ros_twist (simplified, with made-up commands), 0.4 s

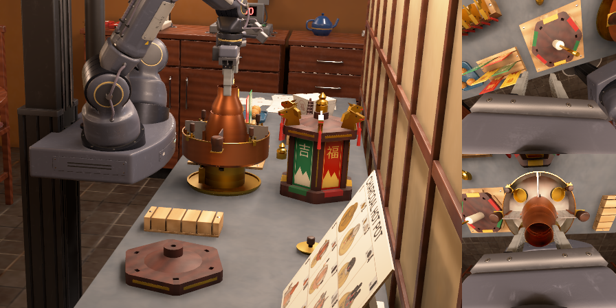R 326 43 273, 0 0 -100, 4 -100 0, 55. L 285 410 261, 0 0 -100, -41 -91 0, 44. Base. Camera 560 -1842 651, -11 95 -28, 99 13 4

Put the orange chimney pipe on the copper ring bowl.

right_twist: {linear: {x: -0.001, y: 0.001, z: 0.000}, angular: {x: 0.00, y: 0.00, z: 0.00}}
right_gripper: {position: 0.072}
left_twist: {linear: {x: 0.000, y: 0.000, z: 0.000}, angular: {x: 0.00, y: 0.00, z: 0.00}}
left_gripper: {position: 0.044}
cmd_vel: {linear: {x: 0.000, y: 0.000}, angular: {z: 0.000}}
